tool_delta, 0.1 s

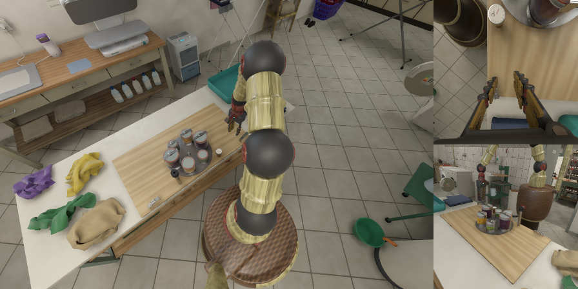R 114 880 640, -1 100 0, -71 -1 70, 40. Camera 1003, 0 85 52, 100 0 0

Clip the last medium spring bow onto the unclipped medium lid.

R462475519501499496500
